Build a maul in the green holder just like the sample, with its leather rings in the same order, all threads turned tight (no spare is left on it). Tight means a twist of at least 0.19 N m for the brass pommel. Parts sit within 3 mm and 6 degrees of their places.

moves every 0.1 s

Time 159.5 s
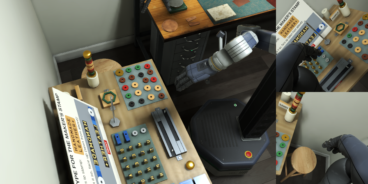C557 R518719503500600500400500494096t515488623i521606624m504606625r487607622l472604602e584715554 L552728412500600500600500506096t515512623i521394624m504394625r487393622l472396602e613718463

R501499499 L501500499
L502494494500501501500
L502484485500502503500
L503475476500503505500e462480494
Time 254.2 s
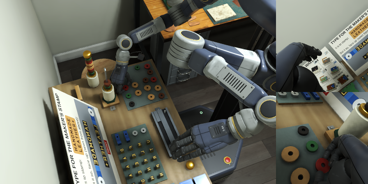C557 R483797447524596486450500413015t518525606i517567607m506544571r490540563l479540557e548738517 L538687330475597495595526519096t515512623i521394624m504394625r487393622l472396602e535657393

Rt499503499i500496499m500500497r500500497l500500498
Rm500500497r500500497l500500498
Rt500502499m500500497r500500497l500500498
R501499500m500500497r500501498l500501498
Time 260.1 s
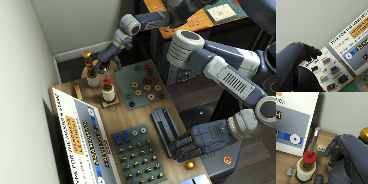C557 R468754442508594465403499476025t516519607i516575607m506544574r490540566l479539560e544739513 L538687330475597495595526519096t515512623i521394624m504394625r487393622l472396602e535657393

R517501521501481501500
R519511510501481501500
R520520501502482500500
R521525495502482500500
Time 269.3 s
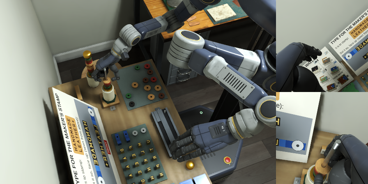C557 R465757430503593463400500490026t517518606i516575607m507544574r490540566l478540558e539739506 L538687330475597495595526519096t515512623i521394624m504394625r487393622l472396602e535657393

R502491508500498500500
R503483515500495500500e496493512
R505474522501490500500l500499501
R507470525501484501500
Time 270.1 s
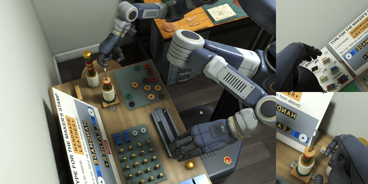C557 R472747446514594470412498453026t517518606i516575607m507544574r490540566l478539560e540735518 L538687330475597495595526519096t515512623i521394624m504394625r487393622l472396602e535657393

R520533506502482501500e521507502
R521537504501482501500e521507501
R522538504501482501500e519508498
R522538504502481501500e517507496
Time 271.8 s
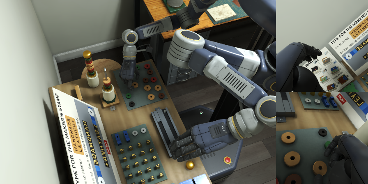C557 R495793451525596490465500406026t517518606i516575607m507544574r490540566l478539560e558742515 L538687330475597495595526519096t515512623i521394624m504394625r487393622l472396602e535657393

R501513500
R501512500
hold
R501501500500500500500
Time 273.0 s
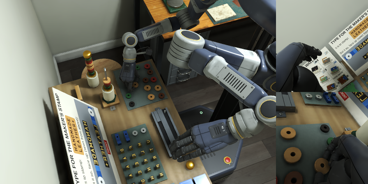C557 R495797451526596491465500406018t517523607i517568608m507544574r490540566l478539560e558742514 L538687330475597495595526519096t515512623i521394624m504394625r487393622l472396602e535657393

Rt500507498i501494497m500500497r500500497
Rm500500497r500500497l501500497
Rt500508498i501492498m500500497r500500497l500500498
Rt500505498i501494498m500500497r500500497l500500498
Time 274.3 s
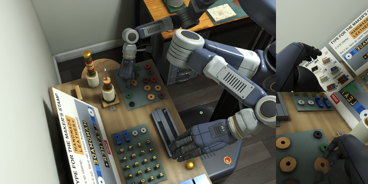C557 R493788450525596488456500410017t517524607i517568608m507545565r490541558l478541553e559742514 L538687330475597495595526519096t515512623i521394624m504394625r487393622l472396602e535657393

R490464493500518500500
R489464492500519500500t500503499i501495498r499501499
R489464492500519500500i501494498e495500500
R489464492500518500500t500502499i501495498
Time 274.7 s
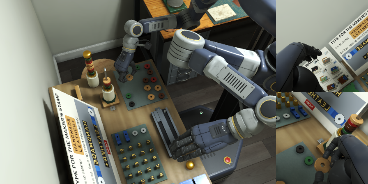C557 R488772446520596481432500426017t517524607i517568608m507545565r490542558l478541553e559743513 L538687330475597495595526519096t515512623i521394624m504394625r487393622l472396602e535657393

R489463493500518500500
R490464492500519500500t499502499
R490464492500519500500
R489464492500518500500t499504498i501494498r500501499
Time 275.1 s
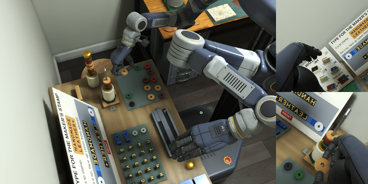C557 R482756443514596477414500448017t517524607i517568608m507545565r490542558l478541553e552742513 L538687330475597495595526519096t515512623i521394624m504394625r487393622l472396602e535657393

R489464492500518500500i501493498m500500499l500501499
R490464492500519500500t500505498i501492497e466486501
R490464492500519500500t500504498i501493497m500500498r500501499e463483499
R488466492500519500500t500505498i501492497l500500499e461482494
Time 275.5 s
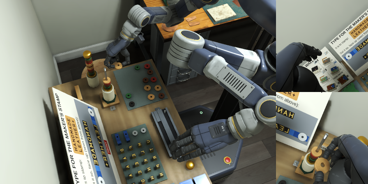C557 R477741439507596474403500474017t517525607i517568608m507545563r490543557l478542552e537736513 L538687330475597495595526519096t515512623i521394624m504394625r487393622l472396602e535657393

R486470490500517500500t500506498e461481489
R480479485499511501500t500507497i502491496e465481488
R475490483t500506498i501492497
R480500486t500503499i501494498
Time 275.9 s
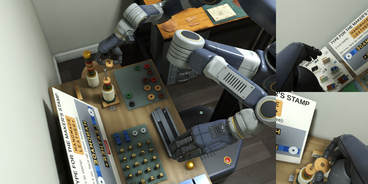C557 R468732433502596472400500491016t517525607i517568608m507545563r490543556l478542551e522728508 L538687330475597495595526519096t515512623i521394624m504394625r487393622l472396602e535657393

R488506492500500500500i501495498m500500501
R495505497t500502499l501500501
Rm500500502r500499501
hold
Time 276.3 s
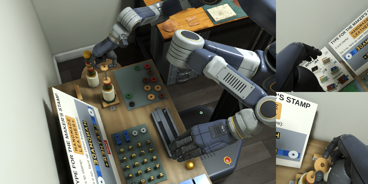C557 R464733431503596472400500491017t517524607i517568608m507545564r490543557l478542551e521727506 L538687330475597495595526519096t515512623i521394624m504394625r487393622l472396602e535657393

hold
R502502501
R502503501
R502506501
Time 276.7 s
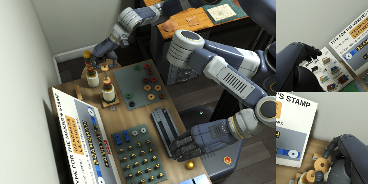C557 R465734431503596472400500491017t517524607i517568608m507545565r490542557l478542552e522728506 L538687330475597495595526519096t515512623i521394624m504394625r487393622l472396602e535657393

R502509501
R501515501497500500500
R501522501494500500500
R501529501493500500500
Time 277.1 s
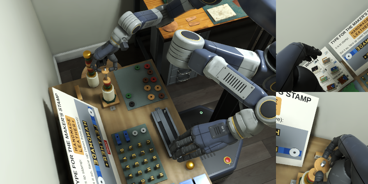C557 R465741431503595468400500491017t517524607i517568608m507545565r490542557l478542552e528733507 L538687330475597495595526519096t515512623i521394624m504394625r487393622l472396602e535657393

R502533501495500500500e526516500
R502530500497500500500l500499501
R501524500i500496499
R501513500t500501500i500498500l501500500
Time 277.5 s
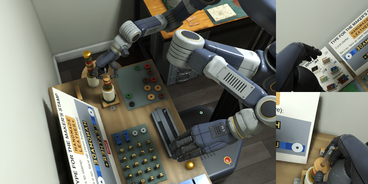C557 R465754431503593463400500490017t517524607i517568608m507545565r490542557l478541552e538739506 L538687330475597495595526519096t515512623i521394624m504394625r487393622l472396602e535657393

Rt500499500i500501500l500501499
Rt500497500i500502500
Rt499496500i500503499
Rt499495500i500504500
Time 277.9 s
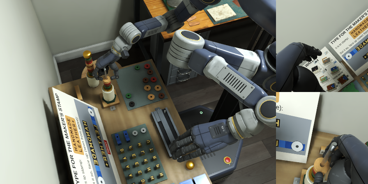C557 R465755431503593463400500491021t517522607i517570608m507545565r490542557l478542552e539739506 L538687330475597495595526519096t515512623i521394624m504394625r487393622l472396602e535657393

Ri499505500m500499504r500498503l501498503
Rm500499507r500497504l500499503
Rm500499507r500499506l501498505
Rm500500505l500500503
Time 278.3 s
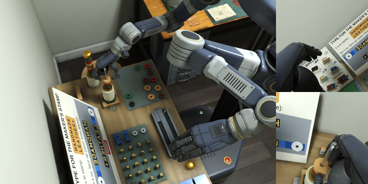C557 R465755431503593463400500491026t517518607i516575608m507543571r490540561l478540555e539739506 L538687330475597495595526519096t515512623i521394624m504394625r487393622l472396602e535657393

Rr500501503l500500503
Rm500500502r500500502l500500502
Rr500500502
hold
Rr500500501l501500501
hold
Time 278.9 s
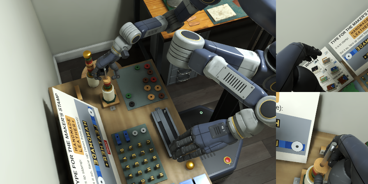C557 R465755431503593463400500491026t517518607i516575608m507543574r490540566l479540559e539739506 L538687330475597495595526519096t515512623i521394624m504394625r487393622l472396602e535657393

Re491491511
Rl500499501e484483521
Re481478524
Re480476523
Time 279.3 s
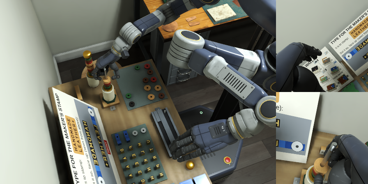C557 R465755431503593463400500491026t517518607i516575608m507543574r490540566l479539560e533733513 L538687330475597495595526519096t515512623i521394624m504394625r487393622l472396602e535657393

Re480473522
Re479471520
Re479469518
Re479467515
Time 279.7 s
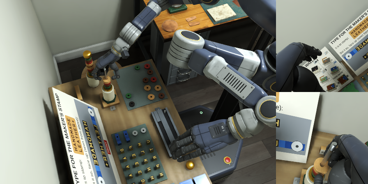C557 R465755431503593463400500491026t517518607i516575608m507543574r490540566l478539560e525721523 L538687330475597495595526519096t515512623i521394624m504394625r487393622l472396602e535658393

R501499500e482469511
Re489481505
hold
hold
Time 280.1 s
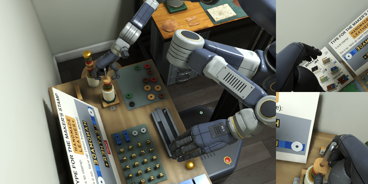C557 R465755431503593463400500491026t517518607i516575608m507543574r490540566l478539560e520713526 L538687330475597495595526519096t515512623i521394624m504394625r487393622l472396602e535657393

R505493508501498500500t500502499i500498499
R509485516501495500500t500503499i501497499m500500499r500500499l500500499
R517477523501490500500t500501500i500499500m499500500r500499500
R525473527501486501500t500502500i500498500r500500499
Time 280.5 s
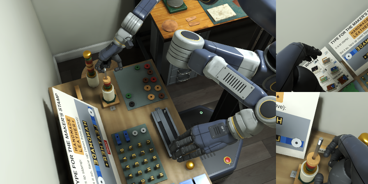C557 R470748439507594465402500480023t517520606i517573608m506543574r490540566l478539559e523708533 L538687330475597495595526519096t515512623i521394624m504394625r487393622l472396602e535657393

R530476526501483501500t500500501i500501500m500500501r500500501l501500500e522474533
R533484521501482500500t500499500e523475529
R533498512501481500500t500499500i500501500e521484520
R532511504501481501500e517493512
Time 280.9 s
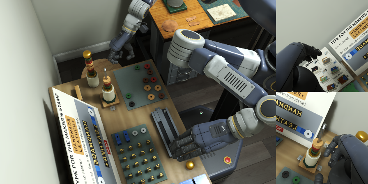C557 R484744447514594470411499454023t517520607i517574607m506543575r490540566l479539559e534699545 L538687330475597495595526519096t515512623i521394624m504394625r487393622l472396602e535657393

R532523497501482501500e511501505
R533531492501482500500e507506502
R533535490501482500500e503508498
R533536490501482501500e500507497
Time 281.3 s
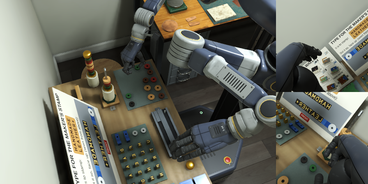C557 R498758444521595476427499432023t517520607i517574607m506543575r490540566l479539559e538701547 L538687330475597495595526519096t515512623i521394624m504394625r487393622l472396602e535657393

R534536490501482501500
R534535490501482501500
R533535490501482501500
R533536490501482501500
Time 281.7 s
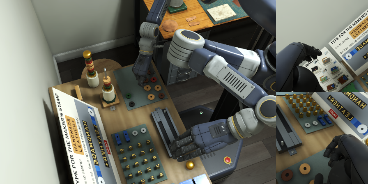C557 R512774441525595484448499415023t517520607i517574607m506543575r490540566l479539559e536704544 L538687330475597495595526519096t515512623i521394624m504394625r487393622l472396602e535657393

R534536490501482501500
R533535491501482501500
R529531492501484501500
R524525493501488501500
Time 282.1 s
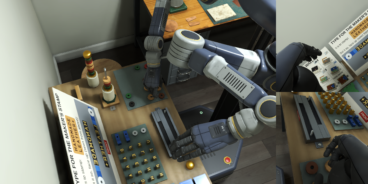C557 R526789437527596492471500404023t517520607i517574607m506543575r490540566l479539559e530708538 L538687330475597495595526519096t515512623i521394624m504394625r487393622l472396602e535657393

R515514496501493500500
hold
hold
hold
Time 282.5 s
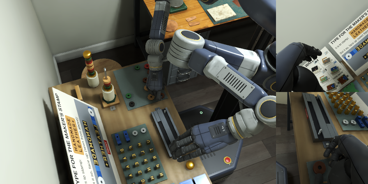C557 R528791437527596494475501403023t517520607i517574607m506543575r490540566l479539559e528710536 L538687330475597495595526519096t515512623i521394624m504394625r487393622l472396602e535657393

R501505499
R502512499
R502514499
R501511499500500501500
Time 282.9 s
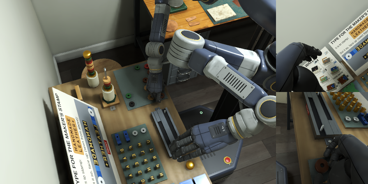C557 R528796437527596494475501403023t517520607i517574607m506543575r490540566l479539559e528712534 L538687330475597495595526519096t515512623i521394624m504394625r487393622l472396602e535657393

R502506500
hold
R501500500
Rt500504500i500496500
Rt500505500i500495500
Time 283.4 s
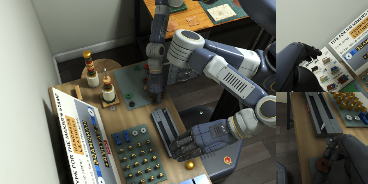C557 R528797437527596494475500403022t517520606i517573607m506543575r490540566l479539559e529713534 L538687330475597495595526519096t515512623i521394624m504394625r487393622l472396602e535657393

hold
Rt500503500i500495500
Ri500495500
Rt500502500
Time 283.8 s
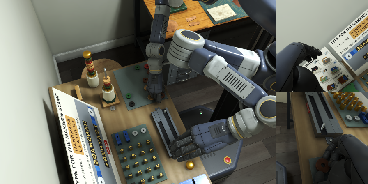C557 R528797437527596494475500403015t517524606i517567608m506543575r490540566l479539559e529713534 L538687330475597495595526519096t515512623i521394624m504394625r487393622l472396602e535657393

Rt500500499i500499499m500500499r500500499
Rt500503499i501496498m500500497r500500497l500501498
Rt500505498i501495497l501500497
Rt500502499i500498499m500500497r500500497l501500497
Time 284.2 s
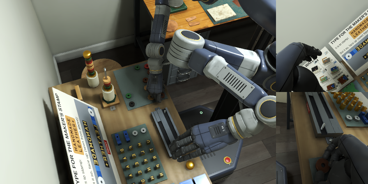C557 R528797437527596494475500403014t517525606i517567607m506543572r490540564l479539557e529713534 L538687330475597495595526519096t515512623i521394624m504394625r487393622l472396602e535657393

Rt500503499i500496499m500500497r500500497l500500498
Rm500500497r500500497l500500498
Rm500500497r500500497l500500498
R501499500m500500497l500501498
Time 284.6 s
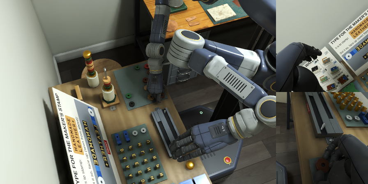C557 R528797437527596493475500403014t517526606i517567608m506544568r490540560l479539554e529713534 L538687330475597495595526519096t515512623i521394624m504394625r487393622l472396602e535657393

R500493500
R498486500500501500500t500502499m500501498r500501499l500501499
R491479499500507500500
R484474498500513500500
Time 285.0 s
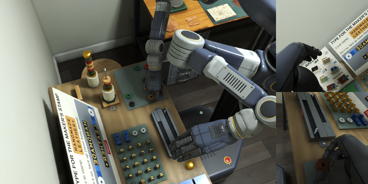C557 R525790436526596492468500405014t517526606i517567608m506544566r490541559l478540553e530711536 L538687330475597495595526519096t515512623i521394624m504394625r487393622l472396602e535657393

R479470498500516500500r500501499
R476468499500517500500
R474467499500518500500
R474467498500518500500
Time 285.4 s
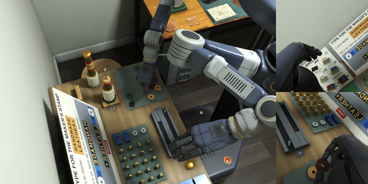C557 R514776435523596485444500417014t517526606i517567608m506545566r490541558l479540553e538714539 L538687330475597495595526519096t515512623i521394624m504394625r487393622l472396602e535657393

R475468498500518500500
R475468498500518500500i501494498m500500499r499501499l500501499
R475468499500518501500i501495498
R475467498500518501500
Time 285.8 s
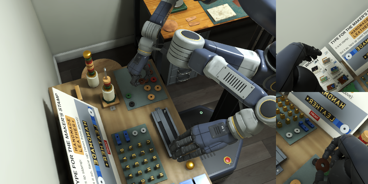C557 R502762435518596479424500435014t517526606i517567608m506545565r490542558l478541552e540719537 L538687330475597495595526519096t515512623i521394624m504394625r487393622l472396602e535657393

R475467498500518500500e486506487
R475468498500518500500t500503499i501494498m500500499r500501499e481503486
R475468498500518500500t500502499i501495498e478501484
R475468498501518500500t500503499e474497482
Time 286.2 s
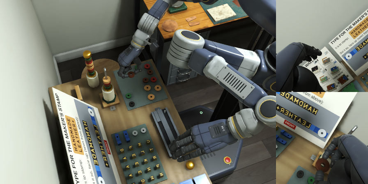C557 R490748433512596475409500459014t517526607i518567608m506545564r490543557l478541552e533721531 L538687330475597495595526519096t515512623i521394624m504394625r487393622l472396602e535658393

R475468498501518501500i501494498l500500499e471493481
R475468498500518501500i501495498r500500499e470489481
R474470498500518500500t499502499e469486481
R473474497500516500500m500500501r500499501l501500501e471485481
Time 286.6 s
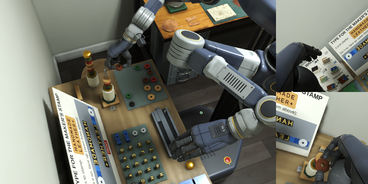C557 R478735432505596473401501485014t517526607i518567608m506545564r490543556l478541551e520716523 L538687330475597495595526519096t515512623i521394624m504394625r487393622l472396602e535657393

R470482497500510500500e478486485
R468492497t500502499e486489490
R476501498e494495495
R487506500500500501500i500495498
